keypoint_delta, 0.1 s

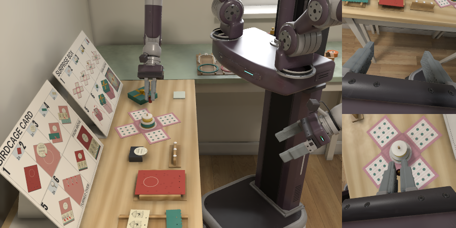R -102 702 1274, -7 80 -59, -99 0 11, 12. L 303 659 886, -81 58 8, 12 4 99, 94. Base. Camera 1592, -2 52 85, 100 3 0

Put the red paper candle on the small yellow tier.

R493503456495499498504499497 L500500500500500500500500500
